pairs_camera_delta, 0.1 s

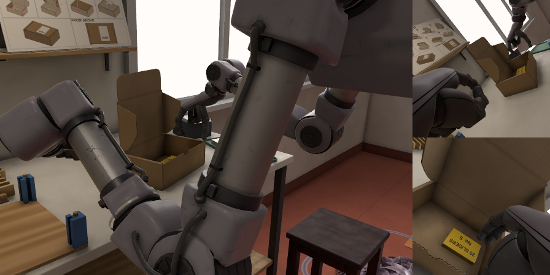R -42 -12 1183, -6 97 25, -88 -17 45, 65, tips 15 7 125, 24 87 125, 5 87 125, -11 40 66, -27 37 59. L -252 56 768, -4 72 69, 3 70 -72, 0, tips 33 -78 94, 26 -111 121, 5 -40 64, -11 -37 58, -27 -36 54. Base. Camera 472, 3 -95 -31

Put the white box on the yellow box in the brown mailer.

R: position x=+24 y=-7 z=+19 rotation rx=-0.3 ry=+0.0 rz=-0.1 grip=+1 thumb thumb_x=+0 thumb_y=+0 thumb_z=+0 index index_x=+0 index_y=+0 index_z=+0 middle middle_x=+0 middle_y=+0 middle_z=+0 ring ring_x=+0 ring_y=+0 ring_z=+0 little little_x=+0 little_y=+0 little_z=+0 | L: position x=+0 y=+0 z=+0 rotation rx=+0.0 ry=-0.1 rz=+0.1 thumb thumb_x=+0 thumb_y=+0 thumb_z=+0 index index_x=+0 index_y=-1 index_z=-1 middle middle_x=+0 middle_y=-1 middle_z=+0 ring ring_x=+0 ring_y=+0 ring_z=+0 little little_x=+0 little_y=+1 little_z=+0 | base forward=+0 left=+0 turn_left=+0.0
